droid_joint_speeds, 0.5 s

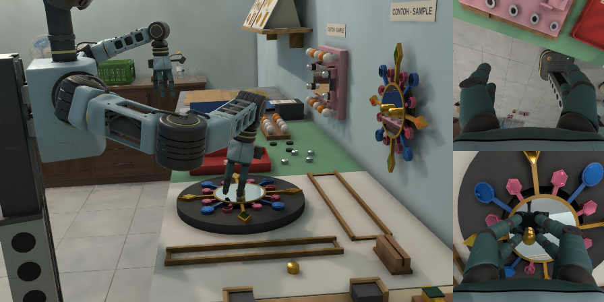R joints 69 57 -72 106 -89 97 163, 418 -224 60, -20 9 -97, 42 91 0, 19, tips 19 -17 131, 19 17 131, -19 19 131, -19 -18 131. L joints 152 84 -132 112 103 -106 118, 383 395 227, 0 0 -100, 0 -100 0, 112, tips 19 66 131, 19 -66 131, -19 -66 131, -19 66 131. Torso joints 710. Base. Camera 53 -1240 488, 31 90 -29, 94 -34 -4

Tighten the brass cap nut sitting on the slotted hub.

[0.07, -0.10, -0.07, -0.03, -0.11, 0.20, -1.03, 0.71, 0.000, -0.014, 0.000, 0.000, 0.014, -0.001, 0.000, 0.022, 0.003, 0.000, -0.020, -0.001, 0.00, 0.00, 0.00, 0.00, 0.00, 0.00, 0.00, 0.00, 0.000, 0.000, 0.000, 0.000, 0.000, 0.000, 0.000, 0.000, 0.000, 0.000, 0.000, 0.000, 0.000, 0.000, 0.000, 0.000]
